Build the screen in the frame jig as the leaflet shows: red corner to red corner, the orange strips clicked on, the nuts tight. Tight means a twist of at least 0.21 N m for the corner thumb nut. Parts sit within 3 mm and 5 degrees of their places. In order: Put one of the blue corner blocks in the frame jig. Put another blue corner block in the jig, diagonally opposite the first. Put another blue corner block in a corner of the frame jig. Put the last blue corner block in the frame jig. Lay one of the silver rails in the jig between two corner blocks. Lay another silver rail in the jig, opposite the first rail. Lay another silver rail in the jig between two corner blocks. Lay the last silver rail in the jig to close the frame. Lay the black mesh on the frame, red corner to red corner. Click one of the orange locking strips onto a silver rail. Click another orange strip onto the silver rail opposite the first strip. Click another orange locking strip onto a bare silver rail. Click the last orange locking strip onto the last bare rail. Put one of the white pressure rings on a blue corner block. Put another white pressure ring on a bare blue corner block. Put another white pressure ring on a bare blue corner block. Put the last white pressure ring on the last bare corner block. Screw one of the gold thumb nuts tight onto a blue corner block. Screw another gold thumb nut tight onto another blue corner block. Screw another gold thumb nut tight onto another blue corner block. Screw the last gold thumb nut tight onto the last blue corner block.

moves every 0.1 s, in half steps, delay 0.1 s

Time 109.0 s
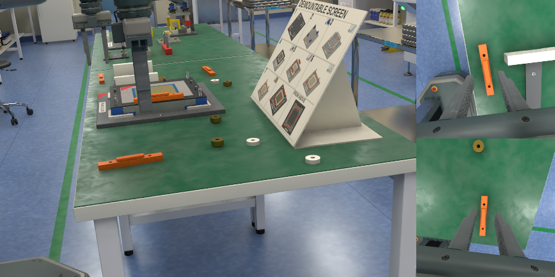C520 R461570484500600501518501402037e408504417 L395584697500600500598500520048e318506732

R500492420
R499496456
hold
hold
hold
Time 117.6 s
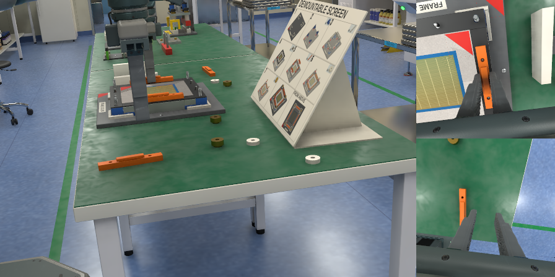C520 R461569474500600500518500402037e402504413 L448587627500600500482500598016e405510700

L496494502
hold
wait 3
L498500501
L498504501500500500520
L498506501
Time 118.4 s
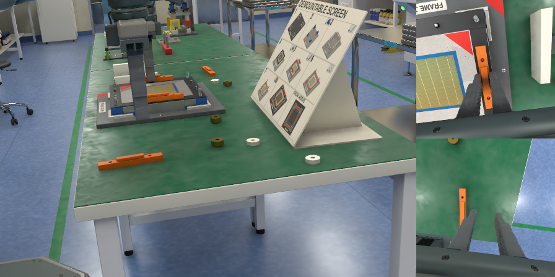C520 R461569474500600500518500402037e401504413 L448587627500600500482500598016e405510700

hold
hold
R495500504500500500511 L498494501
R482508524500494500500 L497466504
R465522547500488500500e517500508 L494438511
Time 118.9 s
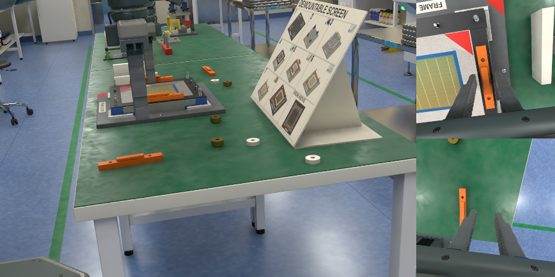C520 R461569474500600500518500402037e402504413 L448587627500600500482500598036e405510700

R446544574500480500500e526506514 L479426550
R437562587500476500500 L461432591
R445572572500480500500 L444450632
R464568546 L437466653e373480592
R483548521 L433476659e361486589
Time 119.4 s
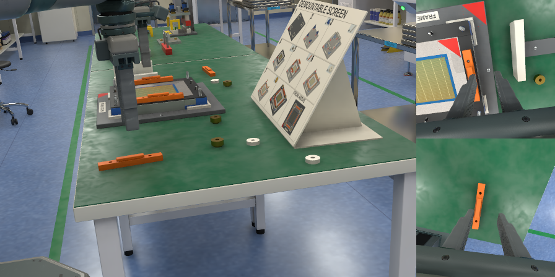C520 R452580487500600500530500405048e407507415 L443575641501600500482500598036e390504713

L432480662e353490582
R496510502 L432480662e349496573
L430480663e348500562
L431482660e355500548
L435484654e367502536
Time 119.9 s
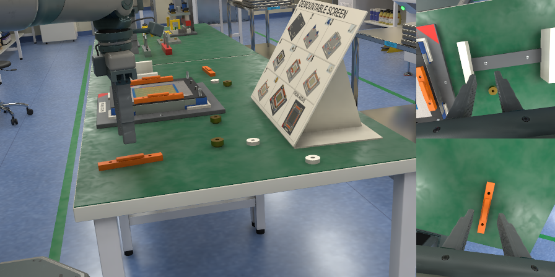C520 R450585489500600500531500405048e407508416 L431572670501600499482501598036e366502726

L446486626e392498524
L459488596e421498515
L473492557e457500507
L487496528
hold
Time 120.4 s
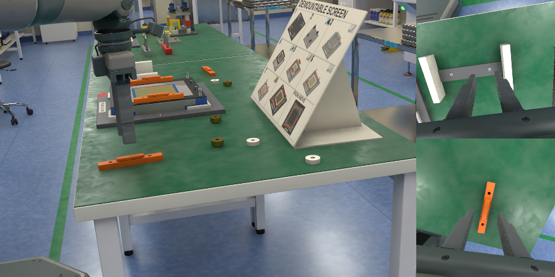C520 R450585489500600500531500405048e407509416 L421569695500600499482501598036e343502731

hold
hold
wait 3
L498498496
hold
hold
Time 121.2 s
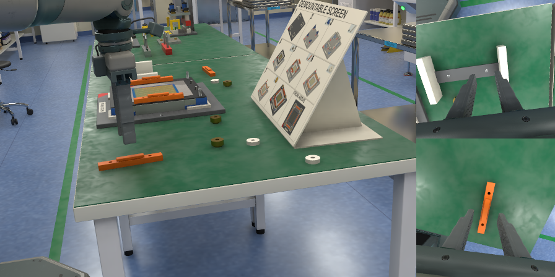C520 R450585489500600500531500405048e407509416 L420569695500600500482500598036e343502731

hold
hold
R500514500
R500532500500502500500
R497548499500506500500
R497554499
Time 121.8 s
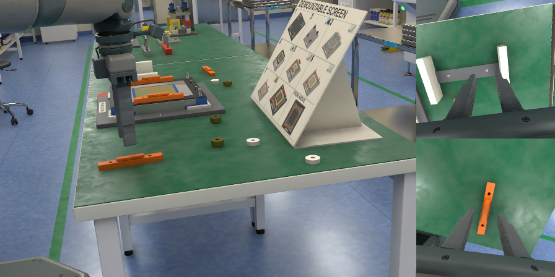C520 R450587489500600500531500405048e407509416 L420569695500600500482500598036e343502731

R497552499500506500500
R497546499500506500500
R498532501
hold
hold
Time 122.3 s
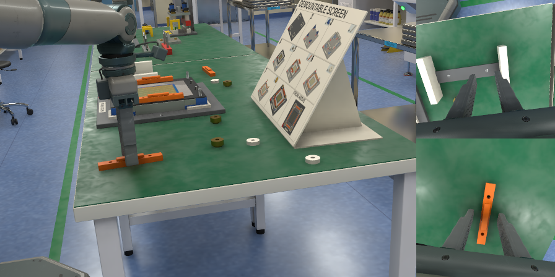C520 R450597489499600500527500404048e408513417 L421569695500600500482500598036e343502731

hold
hold
R499498498499500498460
R499498498499500498460
R499498498500500500470
